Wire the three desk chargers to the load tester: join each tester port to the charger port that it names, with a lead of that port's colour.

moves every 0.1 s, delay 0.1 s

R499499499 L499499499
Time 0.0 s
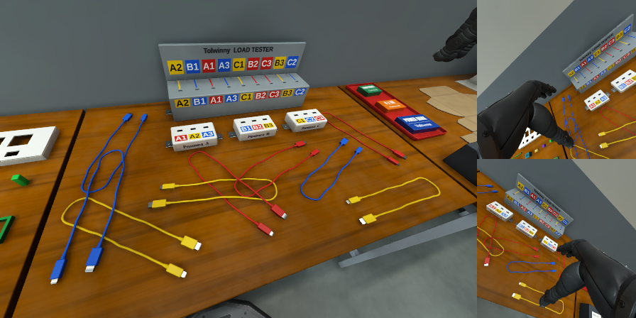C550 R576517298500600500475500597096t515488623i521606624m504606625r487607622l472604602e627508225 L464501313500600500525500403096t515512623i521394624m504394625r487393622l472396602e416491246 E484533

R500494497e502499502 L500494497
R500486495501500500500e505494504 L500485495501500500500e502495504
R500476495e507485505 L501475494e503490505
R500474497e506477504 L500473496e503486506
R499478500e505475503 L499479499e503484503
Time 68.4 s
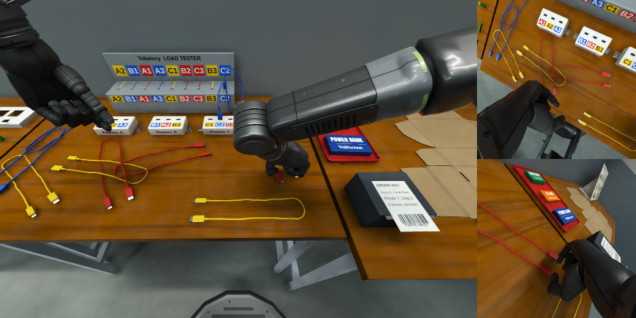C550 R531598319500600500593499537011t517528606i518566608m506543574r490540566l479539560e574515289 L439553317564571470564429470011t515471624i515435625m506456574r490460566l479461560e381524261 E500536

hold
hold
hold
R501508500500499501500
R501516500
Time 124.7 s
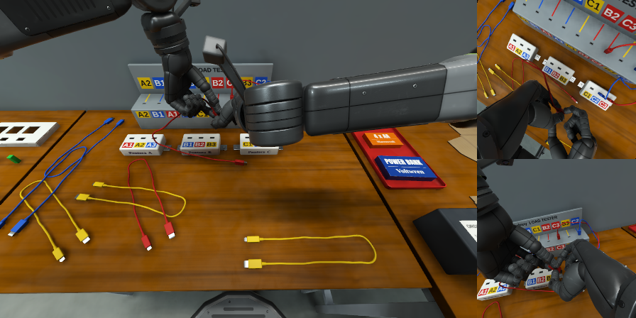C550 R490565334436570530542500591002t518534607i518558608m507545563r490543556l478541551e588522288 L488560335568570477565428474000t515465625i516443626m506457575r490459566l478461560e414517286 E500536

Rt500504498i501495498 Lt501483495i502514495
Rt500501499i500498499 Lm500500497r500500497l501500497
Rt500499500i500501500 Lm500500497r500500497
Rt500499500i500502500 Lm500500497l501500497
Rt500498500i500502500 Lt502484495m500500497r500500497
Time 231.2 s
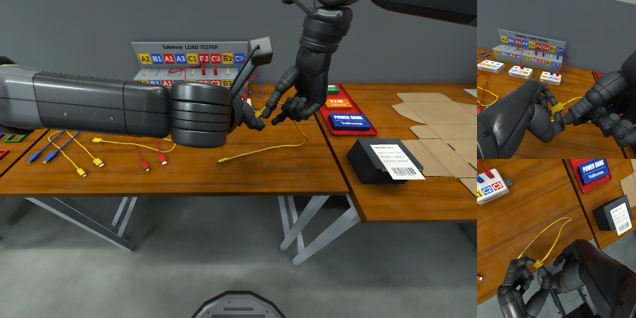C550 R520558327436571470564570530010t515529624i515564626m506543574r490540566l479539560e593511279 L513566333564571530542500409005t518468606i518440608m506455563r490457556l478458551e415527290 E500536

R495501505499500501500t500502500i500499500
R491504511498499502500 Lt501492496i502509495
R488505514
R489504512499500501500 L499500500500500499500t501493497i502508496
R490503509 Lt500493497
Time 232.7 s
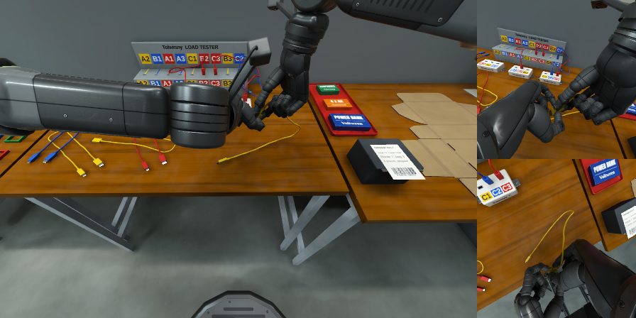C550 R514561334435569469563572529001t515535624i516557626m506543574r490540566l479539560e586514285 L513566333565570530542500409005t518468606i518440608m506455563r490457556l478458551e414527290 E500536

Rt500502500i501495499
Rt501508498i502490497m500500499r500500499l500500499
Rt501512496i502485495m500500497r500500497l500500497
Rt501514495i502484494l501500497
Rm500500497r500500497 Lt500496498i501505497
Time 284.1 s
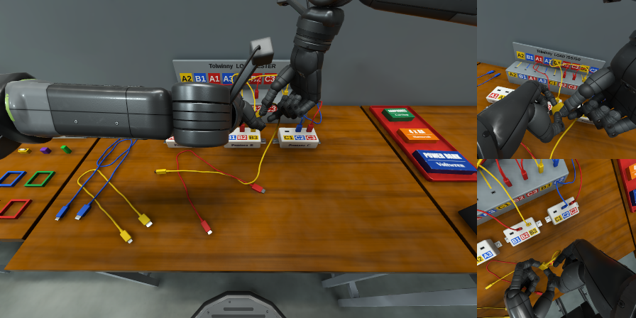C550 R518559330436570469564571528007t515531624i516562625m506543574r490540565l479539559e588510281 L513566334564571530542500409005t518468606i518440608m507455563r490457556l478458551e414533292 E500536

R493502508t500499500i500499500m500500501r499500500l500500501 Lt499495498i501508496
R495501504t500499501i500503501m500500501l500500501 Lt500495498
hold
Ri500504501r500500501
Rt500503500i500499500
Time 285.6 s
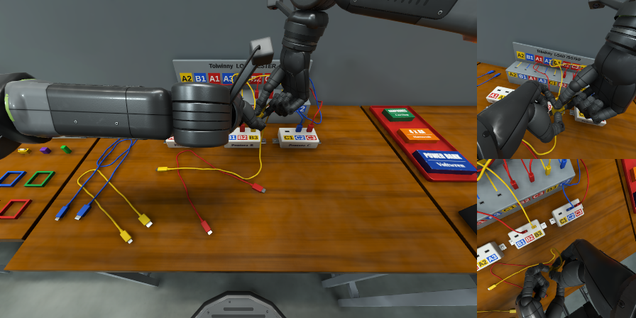C550 R515561334436570469565571527000t515538625i516557626m506544572r490540564l479539557e584511284 L513566334564571530542500409005t518468607i518440608m507455563r490457556l478458551e415533292 E500536

Rm500500497 Lt500502500i500499500
Rm500500497r500500497l500500498 Lt500503500i499498500
Lt500503500i499498500
Rm500500497r500501497l500500498 Lt499506500i499494500m500500502r500501501l500501501
Lt499504500i499494500m500501505r500501502l500500503
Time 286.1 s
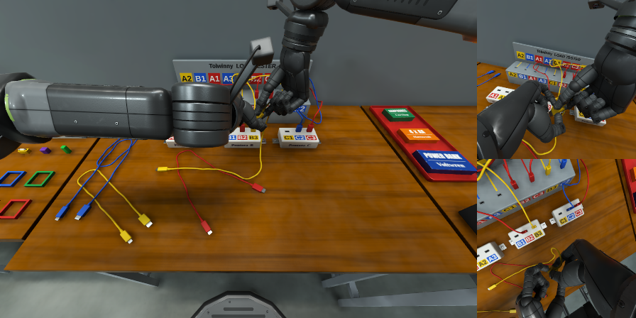C550 R515561334436570469565571527000t515538625i516557626m506544568r490540560l479540554e584511284 L513566334564571530542500409009t518471607i518438608m507455563r490457556l478458551e415533292 E500536

Lt500502500m500502507r500502506l500502505
Rm500500497r500501498l500501499 Lm500501507r500501504l500501503
L499499498m500500506r500503504l501503504
L494496496r500502503l501501503
Rm500501499r499501499l500501499 L489493494r500501503
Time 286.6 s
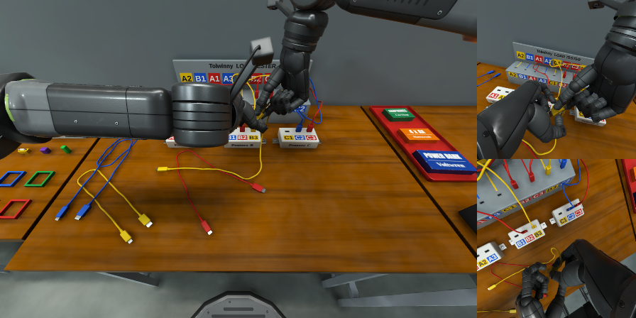C550 R515561334436570469565571527000t515538625i516557626m506544564r490541557l478541552e584511284 L513566334564571530542500409015t517475607i517432608m507457572r490459561l478460556e415533292 E500536

L483493491r500500502
L481497490r500500502l500500501
L482501491r500500502
L487503493r500499501
L492503495r500499501
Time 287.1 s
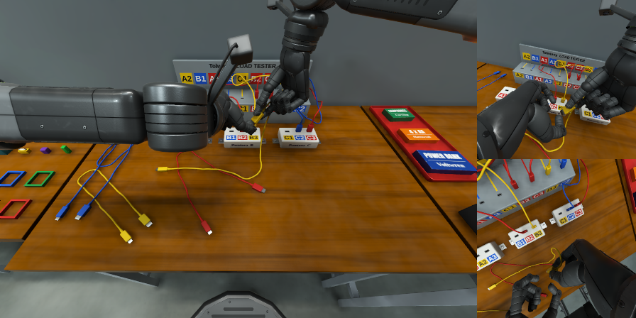C550 R515561334436570469565571527000t515538625i516557626m507545563r490542556l478542551e584511284 L506564330564571530542500409015t517475607i517432608m507457574r490461565l478461559e407534289 E500536

hold
hold
hold
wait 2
L490503499499502504500t500499499i500501499
L479508498498504508500t500495498i501505498m500500499r500500499e484498489
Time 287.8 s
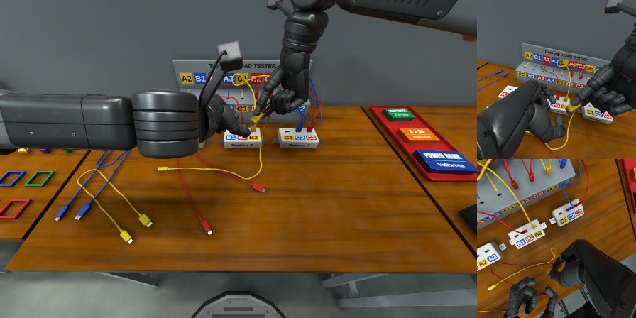C550 R515561334436570469565571527000t515538625i516557626m507545563r490542556l478542551e584511284 L504565329564571530542500409015t517475607i517432608m507457574r490460566l478461559e405535288 E500536

L466514498497506513500t500499499i500501499m499500500r499500500e473497482
L460517498496508515500t500496499i501504499m500500499r500500499l501500499
L456520498496509517500t500500501i500500501m500500501r500500501l500500501
L454521498496509518500t500499500i500502500r500499500l501500500
L454521498496509519500t500495499i500505499m500500498r500499498l500499498e474503477
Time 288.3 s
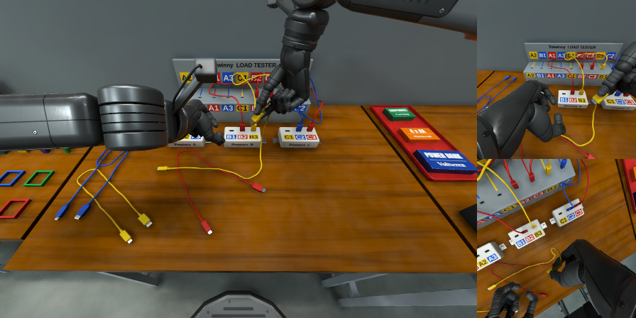C550 R515560334436570469565571527000t515538625i516557626m507545563r490542556l478542551e584511284 L488572329552583520532503405009t517471606i518436607m506457573r490460565l479461559e394534280 E500536

L454521498496510519500t500501501i500499501m500500501r500500501l501500500e477503477
L455522498496510518500t500502501m500500501r500500501l500500501e480503478
L456523498496509517500t500503501
L458524498496508517500
L461523499496508516500
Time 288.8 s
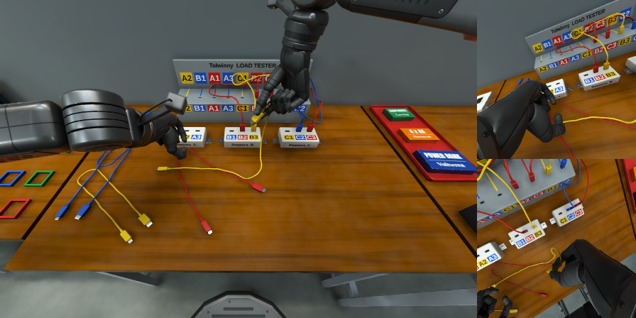C550 R515560334436570469565571527000t515538625i516557626m507545563r490542556l478542551e584511284 L466584328527596508516504401010t517471606i518435608m506457574r490460566l479461560e383536269 E500536

L464523498496508515500
L468522498497507514500
L473519498498505511500
L480514499498504508500e496502494
L489507499499502505500
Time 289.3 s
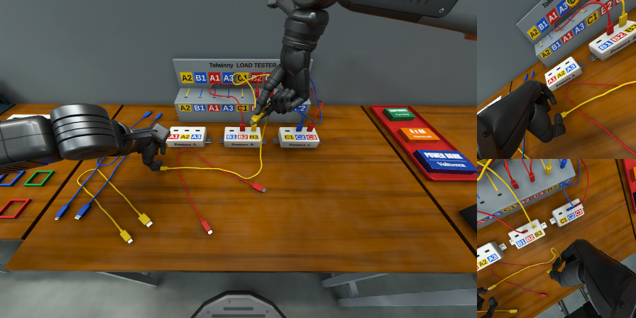C550 R515560334436570469565571527000t515538625i516557626m507545563r490542556l478542551e584511284 L448595327504600501503501400011t517471606i518434608m506457574r490459566l479461560e377540263 E500536

L496502499500501503500
hold
L501499499
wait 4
L502498499
hold
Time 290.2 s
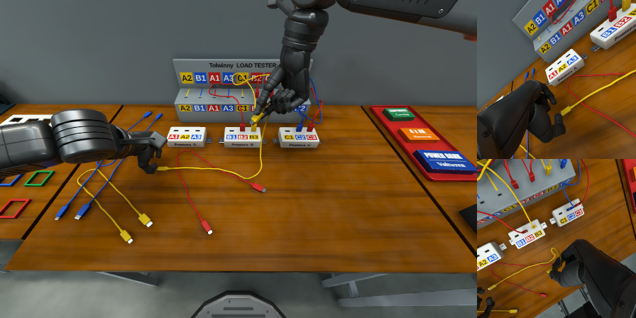C550 R515560334436570469565571527000t515538625i516557626m507545563r490542556l478542551e584511284 L445598327500600500501500400011t517472606i518434608m506457574r490459566l479461560e377540262 E500536

hold
hold
L502507500500499500500
L502516500
L502521500500498500500
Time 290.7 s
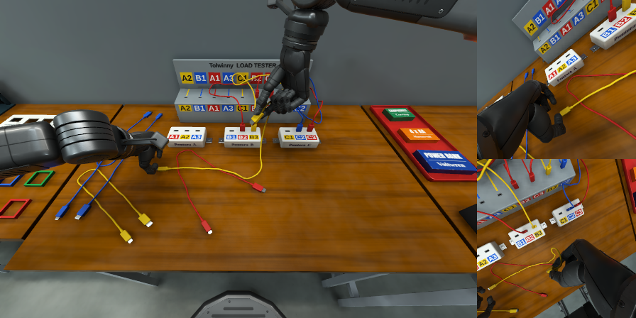C550 R515560334436570469565571527000t515538625i516557626m507545563r490542556l478542551e584511284 L445599327500600500502500400011t517472606i518434608m506457574r490459566l479461560e377540262 E500536

L501518500
L501515499
L501512498
hold
L501502499
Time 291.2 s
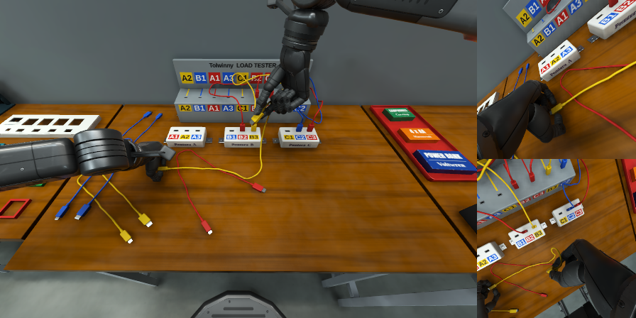C550 R515560334436570469565571527000t515538625i516557626m507545563r490542556l478542551e584511284 L445607327500600500503500400011t517472606i518435608m506457574r490459566l479461560e378544264 E500536

hold
Lt500495500i500505500
hold
hold
Li500504501
Lt500499500i500504501
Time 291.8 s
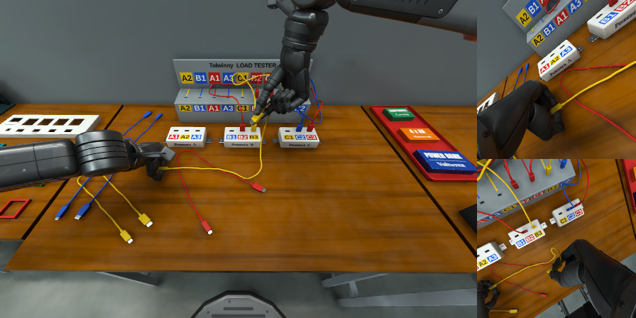C550 R515560334436570469565571527000t515538625i516557626m507545563r490542556l478542551e584511284 L445608327500600500503500400004t517467606i518439607m506457574r490459566l479461560e378544264 E500536

Lt500498500i500505500
Lt500500499i500501499
Lt501496497i501504497m500500498r500500498l500500498
Lt501493495i501507495m500500497r500500497
Lt501492496i501508496m500500497l501500497
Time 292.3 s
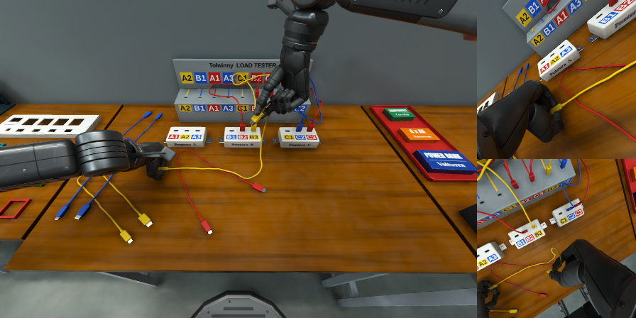C550 R515560334436570469565571527000t515538625i516557626m507545563r490542556l478542551e584511284 L445608327500600500503500400002t518466606i518441607m507457573r490459565l479461559e378544264 E500536

L501497499t501491496i502509496m500500497r500500497
L501493499m500500497r500500497l501499497
L501487499m500500497r500500497
L500481500i501509496m500500497r500500497l500500498e500490498
R502497499501499499500 L501474499m500500497r500500497l500500498
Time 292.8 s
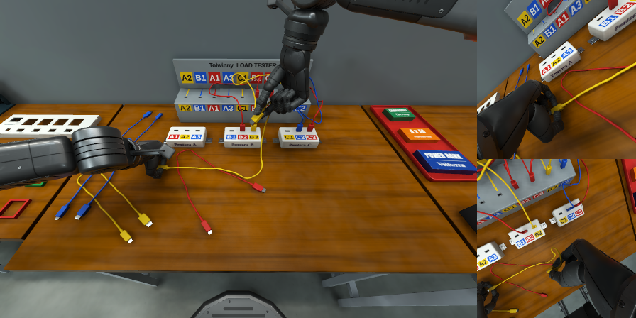C550 R515560334436570469565571527000t515538625i516557626m507545563r490542556l478542551e584511284 L445605327500600500503500400001t518466606i519442607m507457569r490460561l479460555e378544264 E500536

R503493499504496497500 L503465500501499499500
R504490499507492494500 L510458499501497495500i502509495m500500497r500499497l500499498
R504486498509488492500 L518454500502495490500
R504485498511486491500e492484492 L525454500504493486500e504486502
R504484498512486490500e493484491 L529457501504492483500m500499498r499499499l500499499e506487504
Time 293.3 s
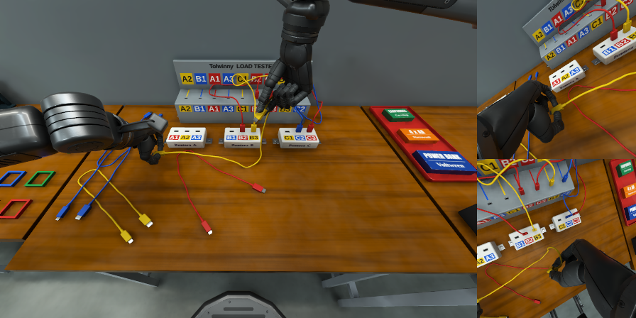C550 R517557334446578469566563541000t515538625i516557626m507545563r490542556l478542551e583509283 L450588328508600502508501400001t518466606i520442608m507457564r490459557l479459552e378538263 E500536

R505485498512486490500e495486491 L531459500504492482500e507488506
R505484498512486490500e497488492 L532458501504491482500e508489507
R505485498511486490500e498488491 L532459501505491482500m500499500r500499499e509489508
R505484497511486490500e498488491 L531459501505491482500
R505485497511486490500e499489490 L532460500504492482500
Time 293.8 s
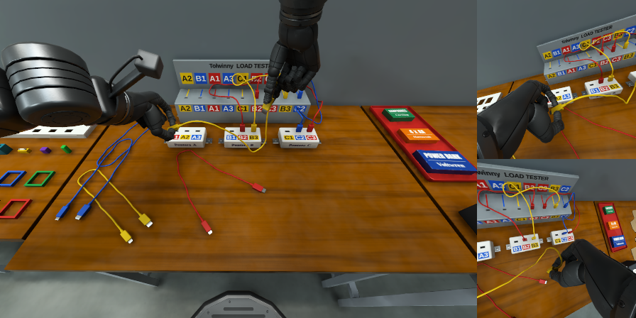C550 R519551334466591474562542566000t515538625i516557626m507545563r490542556l478542551e581502278 L465568329536593512523504403002t518466606i520442608m507455563r490458556l478458551e381532265 E500536

R505485497512486491500 L531459500504492482500
R505485497512486491500 L531460500504492482500
R505485497512486490500 L531461500505491483500
R505485497511486490500 L528466500504492485500e515487511
R505486497511487491500 L522472499503494488500e512489508
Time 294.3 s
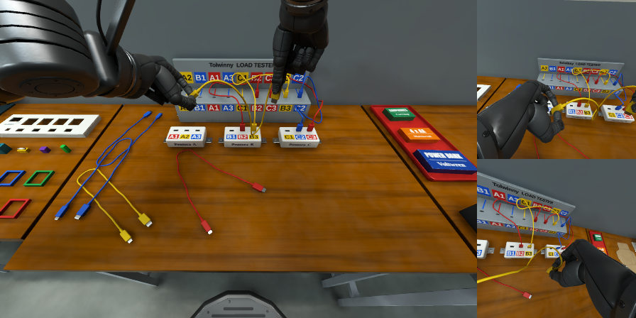C550 R522544333487598487549518585000t515538625i516557626m507545563r490542556l478542551e582496273 L481549329558578525537502407002t518466606i520442608m507455563r490457556l478458551e387527270 E500536

R505487497510488492500 L515481499502496491500e508493505
R504489497509490493500 L508490499
R503492498506493495500
hold
R500498499
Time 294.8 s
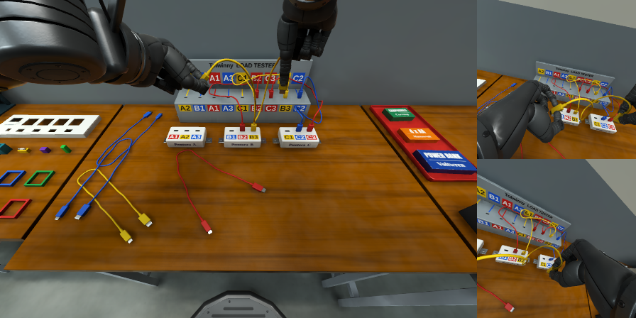C550 R524539333500600500535500594000t515538625i516557626m507545563r490542556l478542551e584493269 L486542330564571529542500409002t518466606i520442608m507455563r490457556l478458551e391523273 E500536

R500498499500500500500
hold
hold
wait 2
B506506500
B514515500
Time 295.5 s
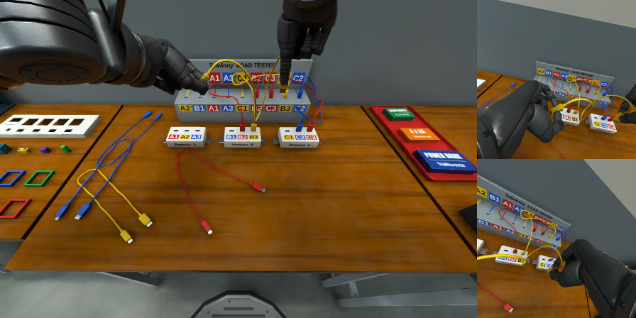C550 R524539333500600500535500594000t515538625i516557626m507545563r490542556l478542551e584493268 L486542330564571529542500409002t518466606i520442608m507455563r490457556l478458551e391523273 E500536

B521523500
B520522500
B512513500
hold
hold
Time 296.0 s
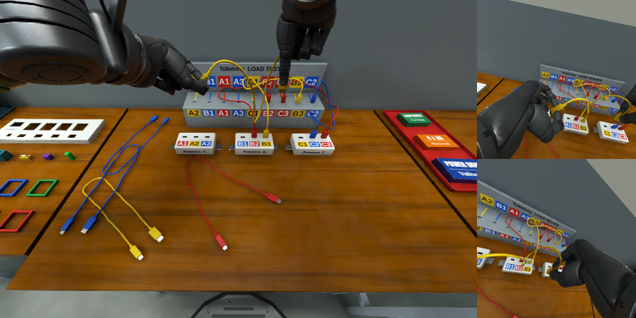C550 R524540333500600499535501594000t515538625i516557626m507545563r490542556l478542551e586493267 L486543330565571529542499409002t518466606i520442608m507455563r490457556l478458551e393523271 E500536

hold
Lt502491496i501510494r500499500
hold
hold
hold
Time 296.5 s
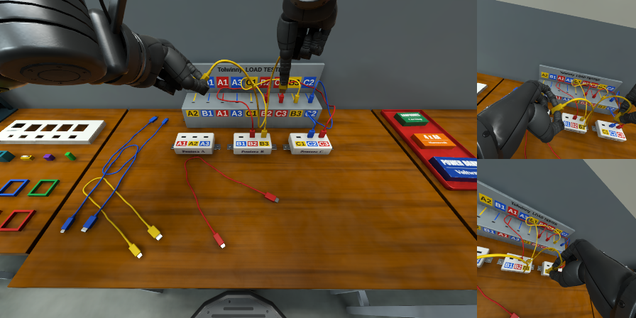C550 R524539334500600500535500594000t515538625i516557626m507545563r490542556l478542551e584493269 L486543330564571529542500409002t518466606i520442608m507455563r490457556l478458551e391524273 E500536

L502497497501500500500
hold
hold
hold
R509507505501498500500 L504502500500501500500
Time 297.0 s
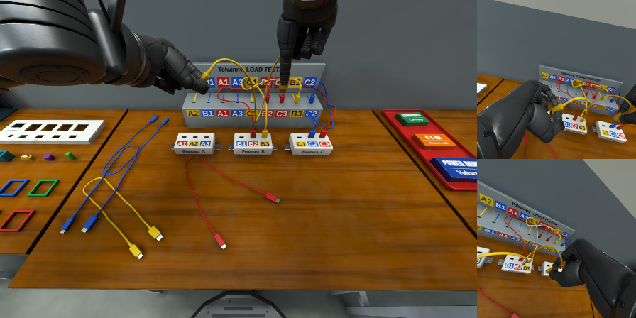C550 R524539333500600500535500594000t515538625i516557626m507545563r490542556l478542551e584493269 L486542330564571530542500409002t519466606i520442608m507455563r490457556l478458551e391523273 E500536

R519516512501495501500 L509506500500503500500
R531527520502492502500 L514511501500504500500
R537533525502489503500 L517514502500505500500
R541537527503488503500e539530501 L520517502500506500500
R541539528503488502500 L521518502500507500500
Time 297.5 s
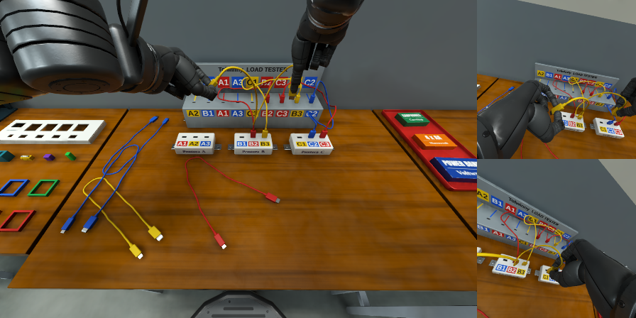C550 R533548340498600502526499596000t515538625i516557626m507545563r490542556l478542551e594500270 L490546330566571526538500407002t519466606i520442608m507455563r490457556l478458551e393525275 E500536

R538542526504490502500 L522519501500508500500
R532547522503491502500 L520518502500507500500
R522552514502494501500e520531504 L518516502500506500500
R512552507501496500500e510523506 L515513502501505500500
R504543502e504517507 L511510500501504499500
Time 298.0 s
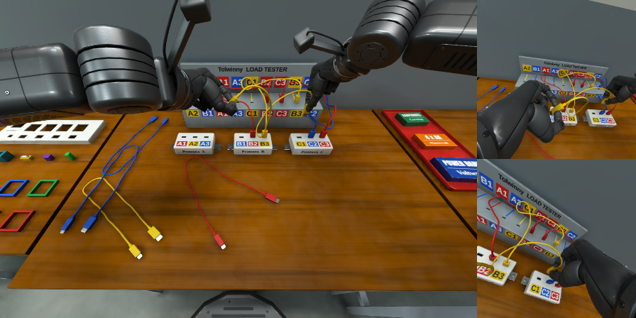C550 R550570352494600505510496599000t515538625i516557626m507545563r490542556l478542551e608516270 L500555331568571519527500404002t519466606i520442608m507455563r490457556l478458551e397530281 E500536

R501530500e502513506 L507507500500503499500
R500516499e499507505 L504503499
hold
R499500499
hold
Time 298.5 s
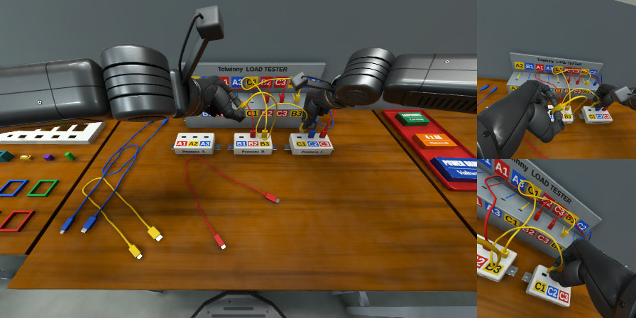C550 R551584352494600505509495600000t515538625i516557626m507545563r490542556l478542551e610521272 L504559332569571516523500403002t519466606i520442608m507455563r490457556l478458551e399531283 E500536

hold
hold
hold
L498500499
hold
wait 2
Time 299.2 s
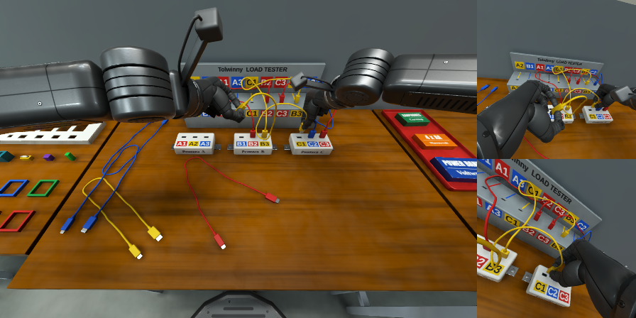C550 R551584353494600505509495599000t515538625i516557626m507545563r490542556l478542551e610521273 L503559332569571516523500403002t519466606i520442608m507455563r490457556l478458551e399532283 E500536

R499504499501500500500
R499509499502500499500
R499512499
R499509499
R499506499
R500505499
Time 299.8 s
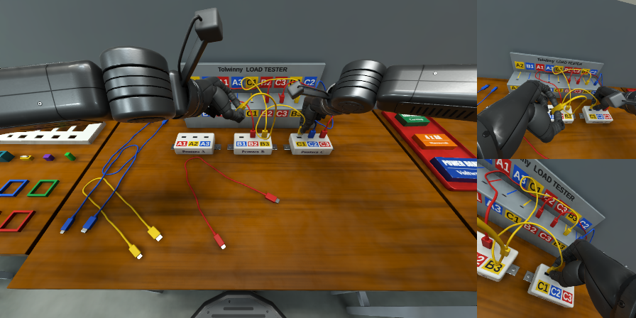C550 R551588353495600507509494599000t515538625i516557626m507545563r490542556l478542551e609522273 L503559332569571516523500403002t519466606i520442608m507455563r490457556l478458551e399532283 E500536

R500505499
R500505499
R500504499
L500499500
hold
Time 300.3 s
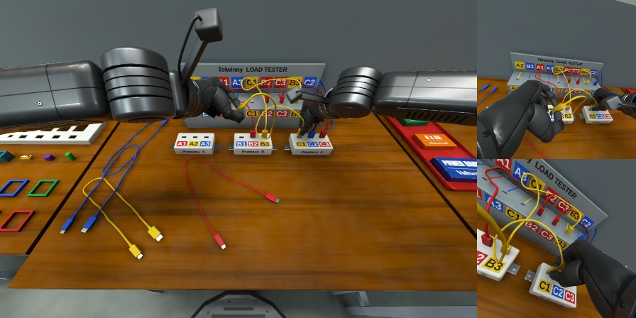C550 R550590353495600507509493599000t514538625i516557626m507545563r489542556l478542551e610524274 L503559332569571516523500403002t519466606i520442608m507455563r490457556l478458551e399532283 E500536

hold
hold
R500502499500501500500t503522491i504478491m500500501
Rt504531486i506470485
R500503498500501499500t504531485i506469484r500501500
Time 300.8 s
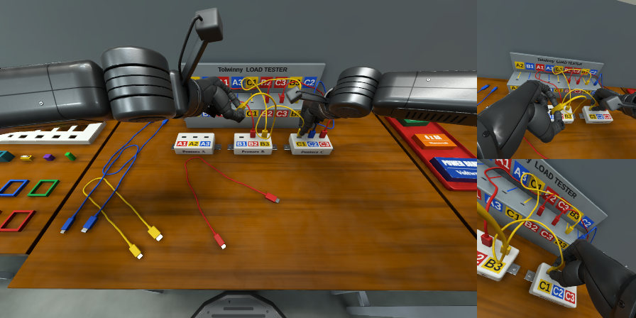C550 R551590353495600507509493599000t514539625i516556626m507545563r489542556l478542551e610524274 L503559332569571516523500403002t519466606i520442608m507455563r490457556l478458551e399532283 E500536

R500503498500501499500m500500499
hold
R500504499
R501505498499501500500
R501507498
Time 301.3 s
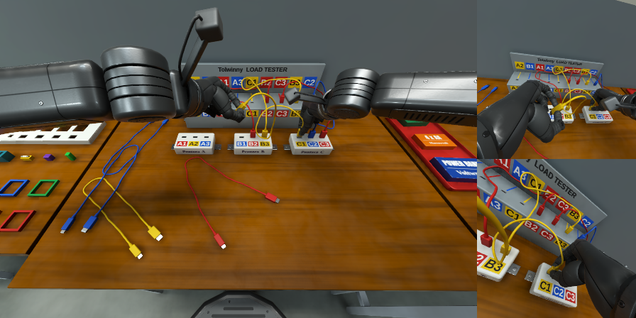C550 R550590353496600508510493599000t514540624i516557626m507545563r490543556l478542551e609524275 L503559332569571516523500403002t519466606i520442608m507455563r490457556l478458551e399532283 E500536

R501509498499502500500
R501512498500502500500
R501514498e497503504
R502514498499501500500
R502513498
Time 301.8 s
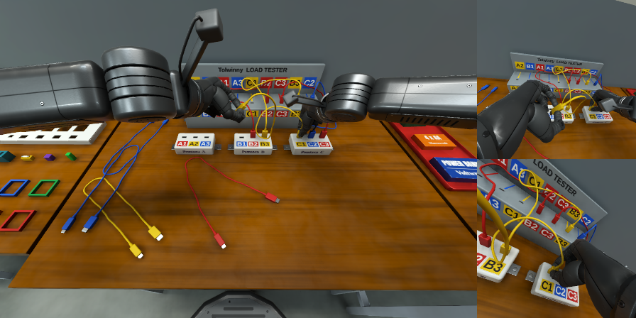C550 R550592353496600509512492599000t514540624i516557626m507545563r490543556l478542551e609524276 L503559332569571516523500403002t519466606i520442608m507455563r490457556l478458551e399532284 E500536

R501513498
R501513498
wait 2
R501508498t505526489i505473487
R501504498t504522491i504476490
R501500499t504520492i504479491
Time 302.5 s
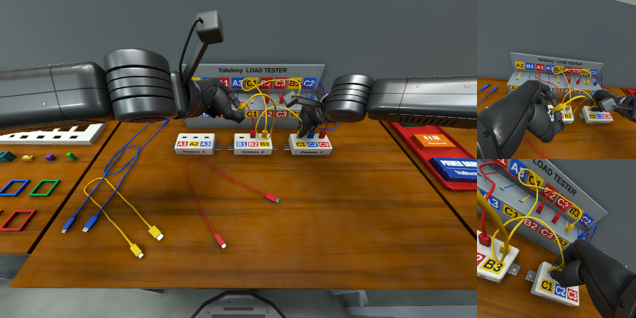C550 R551592353496600508513492599000t514540624i516557626m507545563r490543556l478542551e609524276 L503560333569571516523500403002t519466606i520442608m507455563r490457556l478458551e399532284 E500536

R501497498t503518493i503481492
R500496498t503517494i503482493
Rt503516494i503483493
Rt503516495i503483494
Rt503516495i503484494
